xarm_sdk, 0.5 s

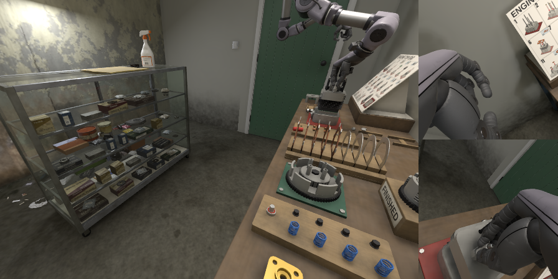R 436 -359 1007, 0 -1 -100, -60 80 -1, 1, tips 15 37 124, 21 53 125, 5 53 124, -11 40 59, -27 38 54. L 431 315 1197, 0 0 -100, -100 0 0, 10, tips 16 -29 108, 22 -64 110, 5 -44 74, -11 -40 66, -27 -38 59. Base. Camera 360 -1369 1143, -45 76 -46, 86 51 1
right.set_servo_cartesian([436.0, -359.1, 1007.5, -179.5, -0.1, -143.1])
right.set_gripper_position(11)
right.move_thumb(14.8, 37.0, 124.3)
right.move_index(21.0, 53.3, 125.0)
right.move_middle(5.0, 53.2, 124.5)
right.move_ring(-11.5, 40.2, 59.3)
right.move_little(-27.3, 38.2, 53.8)
left.set_servo_cartesian([430.9, 315.1, 1197.3, -180.0, -0.3, -90.0])
left.set_gripper_position(87)
left.move_thumb(15.6, -29.1, 108.3)
left.move_index(22.4, -64.1, 109.9)
left.move_middle(5.0, -43.7, 74.1)
left.move_ring(-11.3, -40.0, 66.2)
left.move_little(-27.1, -37.8, 59.3)
base.move(0.0, 0.0, 0.0)

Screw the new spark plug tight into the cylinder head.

right.set_servo_cartesian([433.3, -354.9, 1004.3, -179.6, 0.1, -208.4])
right.set_gripper_position(3)
right.move_thumb(17.3, 59.0, 115.3)
right.move_index(20.1, 43.3, 120.7)
right.move_middle(5.0, 45.0, 120.1)
right.move_ring(-11.5, 41.7, 56.2)
right.move_little(-27.3, 39.4, 51.4)
left.set_servo_cartesian([430.0, 315.9, 1197.1, -180.0, -0.2, -89.9])
left.set_gripper_position(88)
left.move_thumb(15.3, -28.5, 108.2)
left.move_index(22.5, -63.5, 109.1)
left.move_middle(5.0, -43.7, 73.9)
left.move_ring(-11.4, -40.1, 65.6)
left.move_little(-27.1, -37.8, 59.4)
base.move(0.0, -0.1, 0.0)
